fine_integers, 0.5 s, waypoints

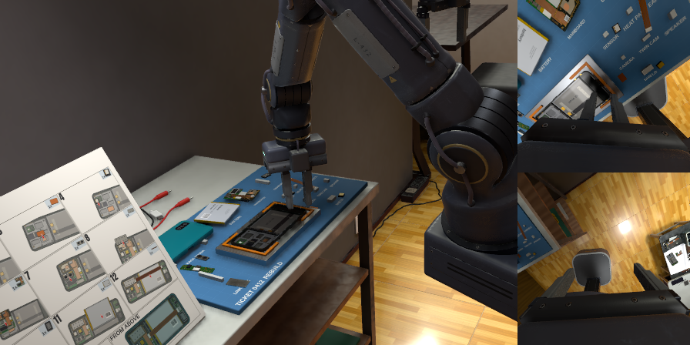R 438 -182 265, 0 0 -100, 0 -100 0, 110. L 404 267 53, 0 -1 -100, -39 -92 1, 25. Base. Camera -434 877 557, 78 -49 -39, -57 -82 -10
43850,-18181,26502,31405,2,-31,11000,40448,26748,5265,30699,-6302,20,2500,0,0,0

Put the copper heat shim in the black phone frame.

43859,-18192,26494,31402,1,-15,11000,41903,22628,4705,26948,-16088,66,2500,1,0,-1
